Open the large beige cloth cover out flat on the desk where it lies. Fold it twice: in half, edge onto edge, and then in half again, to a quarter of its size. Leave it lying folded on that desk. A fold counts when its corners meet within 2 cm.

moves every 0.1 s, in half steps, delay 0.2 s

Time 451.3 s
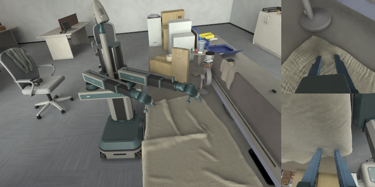C532 R502709535525574562407500538031e467662513 L598709541545574549574499433031e550662525

R523500553 L551498486
R524500550 L551498493
R526500550 L550498500
R527500547 L545498504
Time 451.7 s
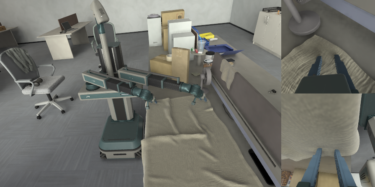C532 R505709544525574562407500538031e470662521 L607709537545574550574499433031e559662521

R525500542 L540498506
R522500534 L530498504
R516500526 L523498503
R510500518 L512498503
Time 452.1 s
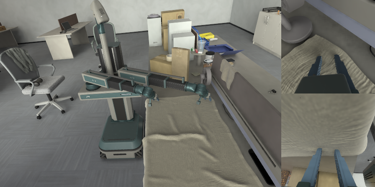C532 R511709553525574562407500538031e474662528 L617709537545574549574499433031e568662521

L505498502
hold
hold
hold
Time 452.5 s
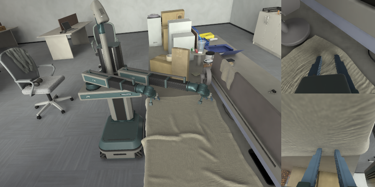C532 R512709555525574562407500538031e476662531 L619709538545574549574499433031e570662521

hold
hold
hold
hold
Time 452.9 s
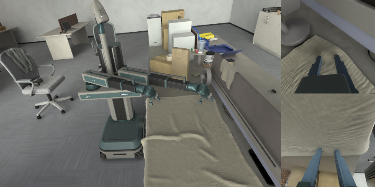C532 R512709555525574562407500538031e476662531 L619709538545574549574499433031e570662521

hold
hold
hold
hold
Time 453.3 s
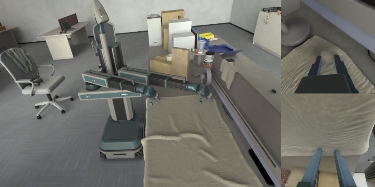C532 R512709555525574562407500538031e476662531 L619709538545574549574499433031e570662521

hold
hold
hold
hold
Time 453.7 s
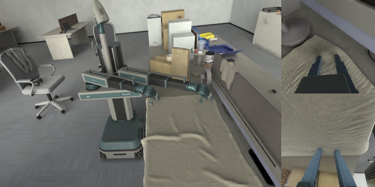C532 R512709555525574562407500538031e476662531 L619709538545574549574499433031e570662521

hold
hold
hold
hold
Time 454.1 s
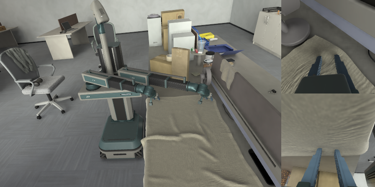C532 R512709555525574562407500538031e476662531 L619709538545574549574499433031e570662521

hold
hold
hold
hold
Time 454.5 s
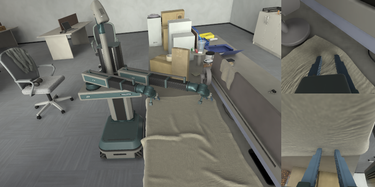C532 R512709555525574562407500538031e476662531 L619709538545574549574499433031e570662521

R494488501507500497500 L499488498505502496500
R482472493515500494500 L495476493510502489500
R456460480522500490500 L487464480513506485500
R433456466522500490500 L481458467515512485500
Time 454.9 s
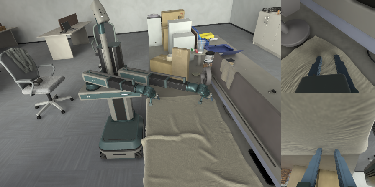C532 R512708555526572565407500538031e475662530 L619708537547572551574500432031e570662520

R417464460516500493500 L478464451511516486500
R410476459511500495500 L478474440507520490500
R414486463 L480484424505526496500
R423490468504498498500 L480490409504530498500
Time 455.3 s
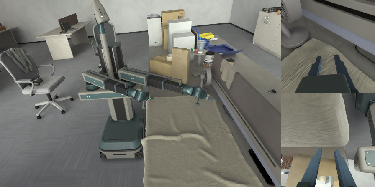C532 R497700548530560574407500538031e462662520 L616701528559562552567499426031e561662513

R435494476 L482496399500534500500
R448496481 L485498395498536501500
R455498487 L487498395498534501500
R458498488 L488496394499534498500
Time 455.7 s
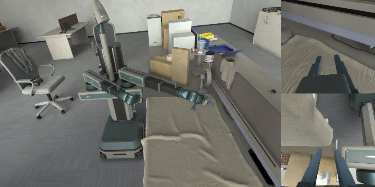C532 R481699541531558575407500538031e447662513 L612700508570560538548499412031e551662504

R460498489 L487492395499536498500
R460498489 L487490395500536496500
R463498490 L487488395500534496500
R468498492 L488490394501534497500
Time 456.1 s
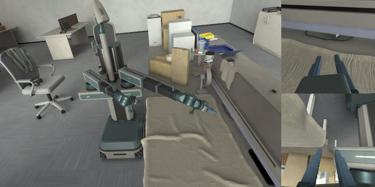C532 R473699538531558575407500538031e439662511 L609700485578560518523499403031e545662494

R478498494 L490496393502534499500
R487498499 L492502392502534504500
R494498501 L493506394501534506500
L494506396501536506500
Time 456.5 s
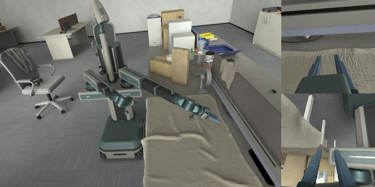C532 R467699536531558575407500537031e433662509 L607699461581559499498500400031e542662483

R498498501 L493504394500536504500
L493502394500534504500
L495502393500534504500
L496504397500534504500
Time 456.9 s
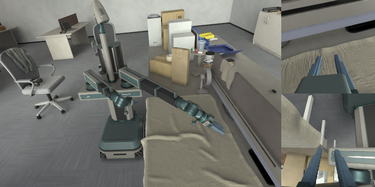C532 R466699536530558575407500537031e433662509 L607701440576562481475501403031e544662473

L499514413504528509500
L501524432509522516500
L500524456509514516500
L504518479506508515500
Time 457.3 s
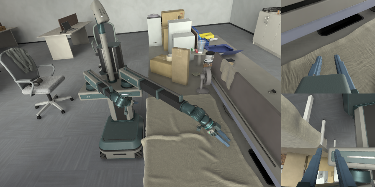C532 R466699536530558575407500537031e433662509 L606704418567566465453500412031e550662461

L510508493
L519500498
L529496501
L538496501500500500500
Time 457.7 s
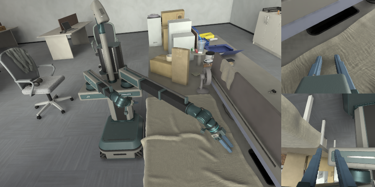C532 R466699536530558575407500537031e433662509 L608709411557573464447500415031e557662455

L533496501
L522496501
L512496503
hold
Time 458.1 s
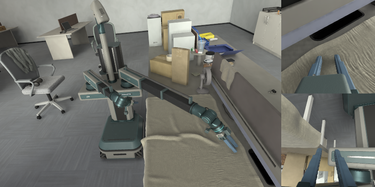C532 R466699536530558575407500537031e433662509 L614709411557574464447500415031e563662454

hold
hold
hold
hold
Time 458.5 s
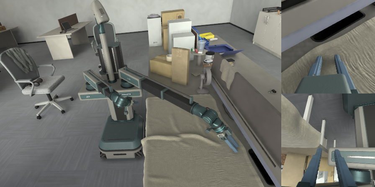C532 R466699536530558575407500537031e433662509 L615709411557574463447499416031e565662454

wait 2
L497482514497496493500
L494470531492492486500
L488466562491484484500
L485468590492478486500
L484478603496478491500
L488488608498478496500
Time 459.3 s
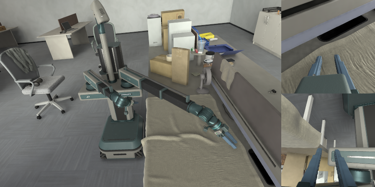C532 R467699536530558575407500537031e433662509 L615706415563568463450500413031e559662461

L488492608499476498500
L488492608499476498500
L488494608500476500500
L488500608501476502500
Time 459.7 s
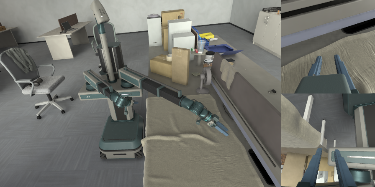C532 R466699536530558575407500537031e433662509 L612703440573564475468499405031e551662476

L492510597502480510500
L495522583503484516500
L497526558504490518500
L500520535503494516500
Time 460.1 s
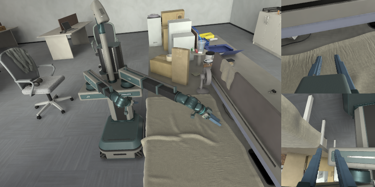C532 R466699536530558575407500537031e433662509 L609704463574566487484499401031e547662490

L508510514
L519502505
L527498501
L532496499500500500500
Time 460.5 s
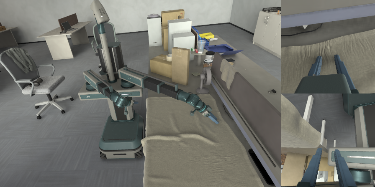C532 R466699536530558575407500537031e433662509 L609709471568573492489499401031e551662495

L530496498
L522496499
hold
L504496500
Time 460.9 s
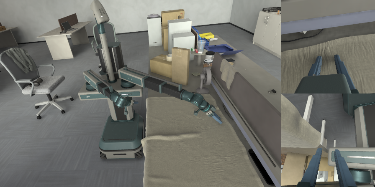C532 R466699536530558575407500537031e433662509 L616709471567574492489500401031e557662494

hold
R498498501
L501496502
hold
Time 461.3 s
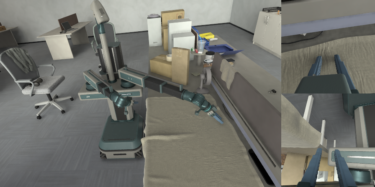C532 R466699536530558575407500537031e433662509 L617709471567574492489500401031e558662494

hold
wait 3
R507498501500504500500 L499484512499500492500
R517498504500508500500 L497472528499498483500
R528498509500506500500 L494466557498498481500
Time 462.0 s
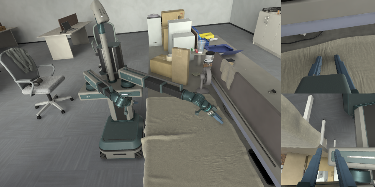C532 R467699536531558575407500538031e433662509 L617709471567573492489499401031e558662494

R541498515500506500500 L493466579498498481500
R547498519 L497474593499498487500
R546498519 L498484595499498494500
R548500520497500499500 L499490597500496496500
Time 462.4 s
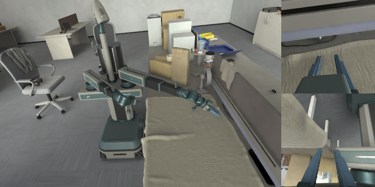C532 R474699538534558574409500542031e436662511 L617703485576564493490500400031e551662505

R551502521 L499492597
R554504529496498502500 L499494597499496498500
R559508535495496502500 L499494597500496500500
R563512538493496503500 L499496597500496500500
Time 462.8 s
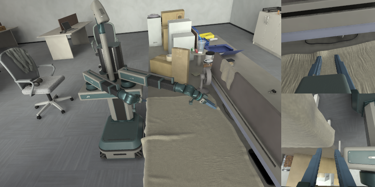C532 R485700542534560573409500542031e445662515 L617702505578562494492500400031e548662523

R561514539491496504500 L498496595500496500500
R551522537485496506500 L498498590501496502500
R540528531481498506500 L500500581
R526528524481498506500 L501502561499498503500
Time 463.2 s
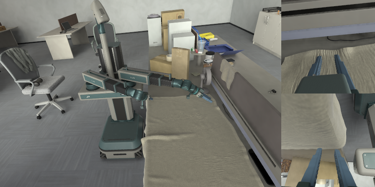C532 R497703549530564571408500539031e459662522 L616702523578562496495500400031e546662540

R514520516485500506500 L499500542499500503500
R506510515493500503500 L499498522501500502500
R501502522
R501500532 L500498500
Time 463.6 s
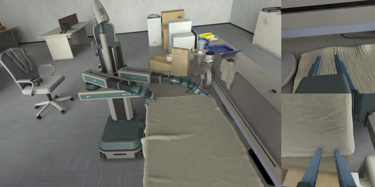C532 R504709555525574562407500538031e467662530 L616703538577564496496499400031e546662551

R500500539
R501500541
R500500539
R499500533
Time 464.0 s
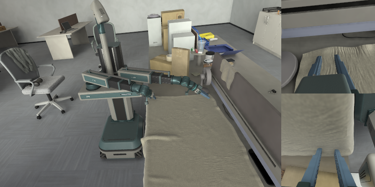C532 R504709560525574562407500538031e467662535 L617702538577564497496500400031e546662552

R499498527
R497486514507500497500
R497474503515500494500
R496466495518500492500
